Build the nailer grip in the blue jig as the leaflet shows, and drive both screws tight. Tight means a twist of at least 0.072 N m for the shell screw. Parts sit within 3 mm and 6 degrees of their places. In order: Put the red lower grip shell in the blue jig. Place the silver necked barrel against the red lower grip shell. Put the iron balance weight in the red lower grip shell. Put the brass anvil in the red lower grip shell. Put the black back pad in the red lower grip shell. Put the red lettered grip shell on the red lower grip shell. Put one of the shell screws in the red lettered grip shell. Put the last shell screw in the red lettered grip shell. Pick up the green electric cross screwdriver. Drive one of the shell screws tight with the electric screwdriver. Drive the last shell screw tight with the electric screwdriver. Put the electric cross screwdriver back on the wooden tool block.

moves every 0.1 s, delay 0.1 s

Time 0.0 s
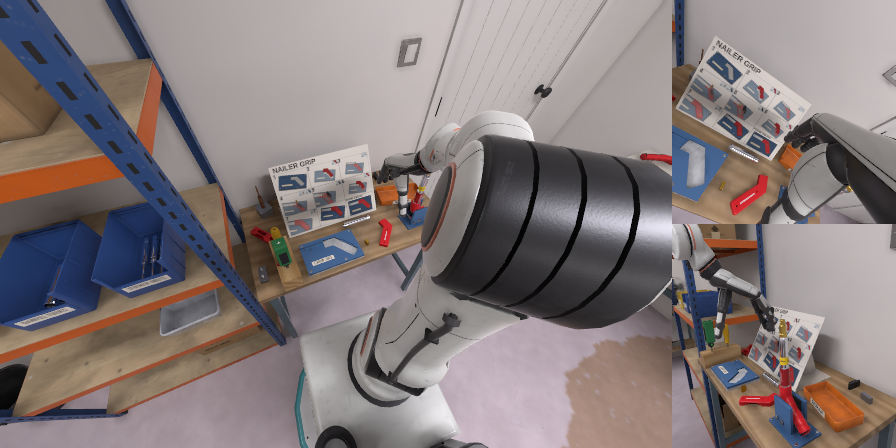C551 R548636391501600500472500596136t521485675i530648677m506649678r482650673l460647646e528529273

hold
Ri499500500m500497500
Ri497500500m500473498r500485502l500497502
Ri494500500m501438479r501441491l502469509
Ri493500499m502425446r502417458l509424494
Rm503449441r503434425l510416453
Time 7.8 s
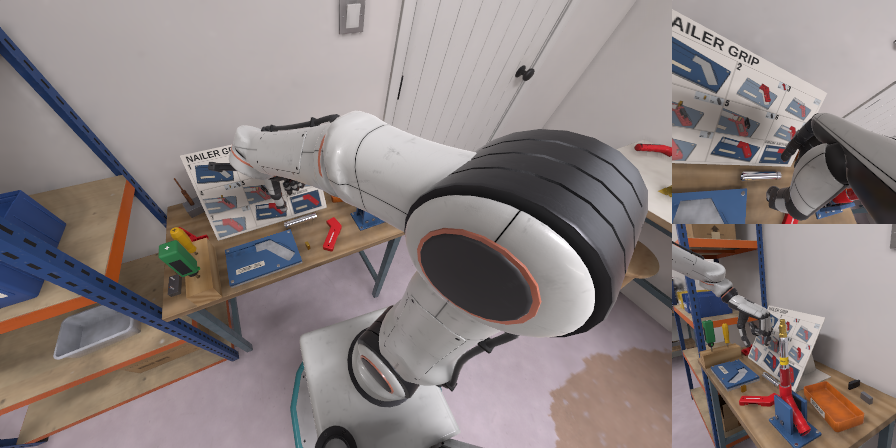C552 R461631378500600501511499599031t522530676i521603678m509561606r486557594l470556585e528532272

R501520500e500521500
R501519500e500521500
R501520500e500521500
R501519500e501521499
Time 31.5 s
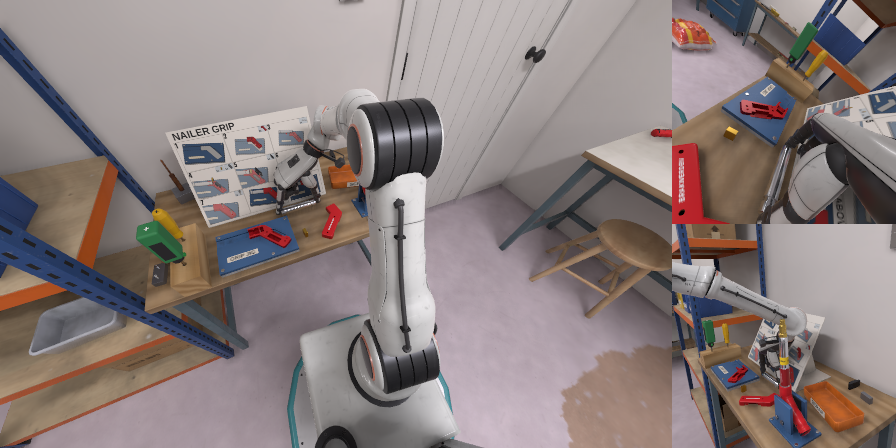C552 R467648386499600500408500460084t521494677i522636680m509563590r486559580l469559573e518543312

hold
R500496498500501500500
R500493498500503500500
R501493497500505500500
R501496495500508500500
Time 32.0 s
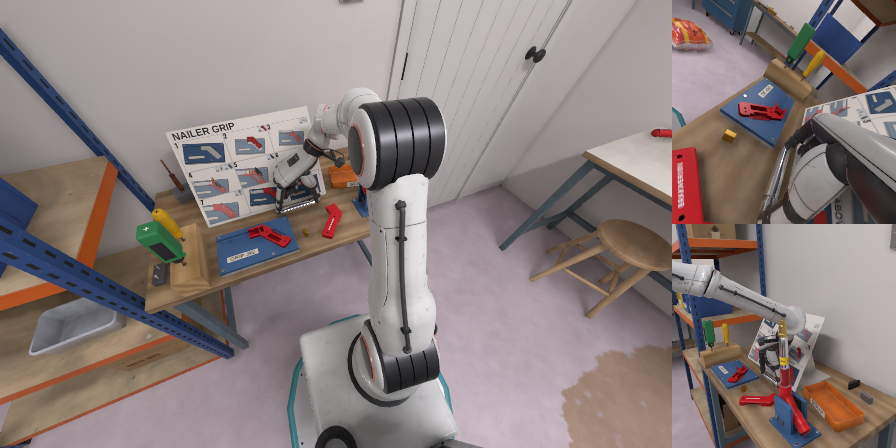C552 R467646385499600500407499463083t521496677i522636680m509563589r486560580l469559573e519542311

R500499493501511500500
R500499492501513500500
R500499493501513500500
R500499494500512500500
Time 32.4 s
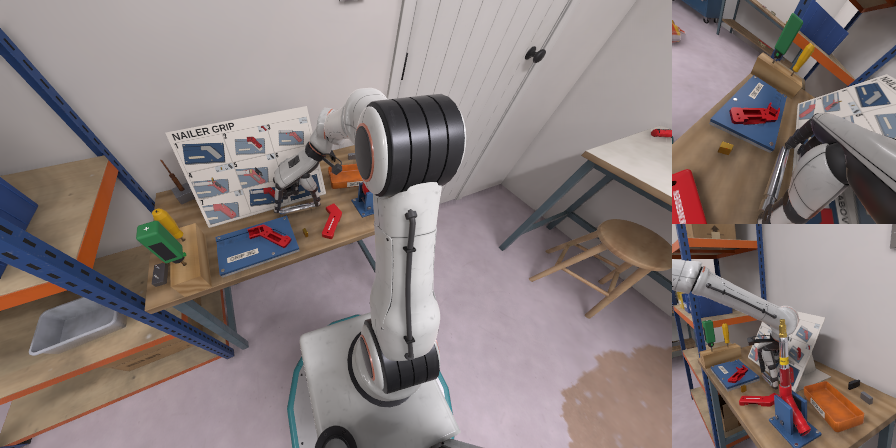C552 R467646383499600500402499480082t521496677i521636680m509563589r486560580l469559573e520539305

R500499495500509500500
R500499495501507500500
R500499496501505500500
R500500497501504499500
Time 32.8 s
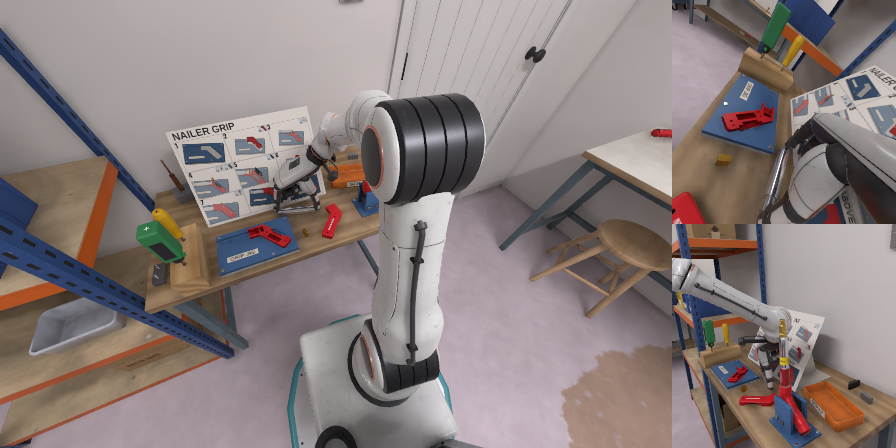C552 R466646381498600500400498493082t521496677i521637680m509563589r486560580l469559573e522536299

R500501498500503499500
R501503498
R501505499t502519502i500485502m500501500r499501499
R501505499
